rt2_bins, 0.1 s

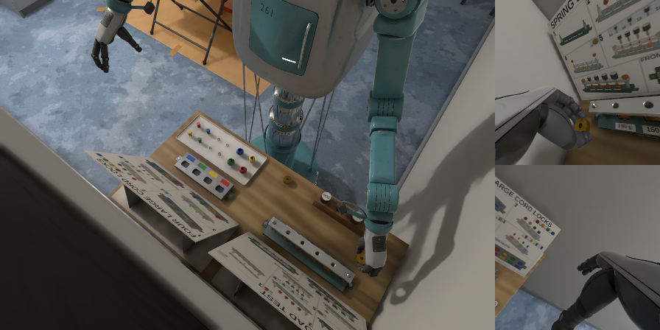R 397 -368 341, 0 0 -100, 99 -17 0, 96, tips 15 -12 123, 21 106 124, 4 106 125. L 403 509 106, 1 0 -100, -72 -69 -1, 23, tips 15 -25 125, 24 -63 125, 7 -64 126. Base. Camera 717 363 974, -36 -30 -88, -61 79 -1

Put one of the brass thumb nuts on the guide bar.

0 128 128 128 128 128 128 0 128 128 128 128 128 128 128 128 128 139 128 129 127 128 125 233 128 128 128 128 128 128 128 128 128 128 128 128
